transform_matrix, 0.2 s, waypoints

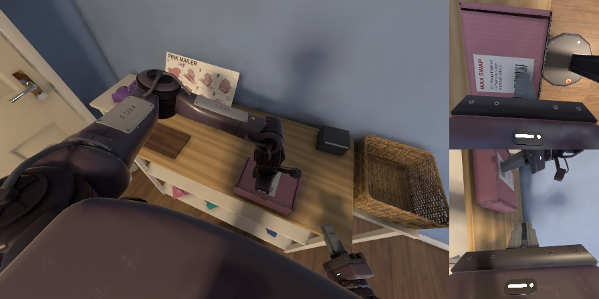R 325 -208 154, 87 46 -19, 21 1 98, 8. L 407 -9 86, 0 -18 -98, -100 -1 0, 0. Base. Camera 118 29 700, 51 24 -82, 42 -91 0
right matrix: -0.455 0.207 0.866 0.325 0.886 0.005 0.464 -0.208 0.092 0.978 -0.186 0.154; gripper: 0.008
left matrix: 0.008 -1.000 0.003 0.407 -0.984 -0.008 -0.177 -0.009 0.177 -0.002 -0.984 0.086; gripper: 0.000
base: 0.000 0.000 0.000

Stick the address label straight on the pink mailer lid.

right matrix: -0.455 0.208 0.866 0.326 0.886 0.005 0.464 -0.208 0.092 0.978 -0.187 0.153; gripper: 0.009
left matrix: 0.008 -1.000 0.001 0.407 -0.984 -0.008 -0.176 -0.009 0.176 0.000 -0.984 0.082
